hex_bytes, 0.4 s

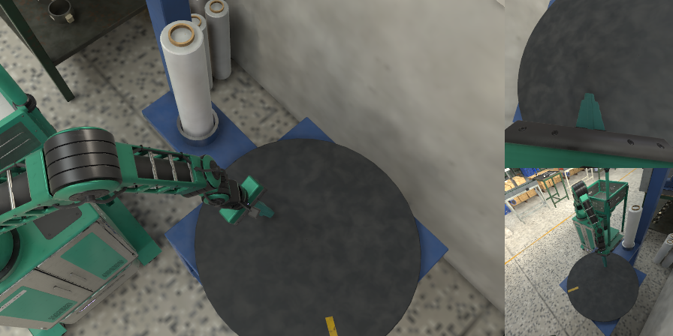R 76 1246 381, 52 85 4, -63 41 -66, 0. Camera 1896, 2 92 39, 100 -2 0

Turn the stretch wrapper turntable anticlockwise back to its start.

7D3849889800800800FEE
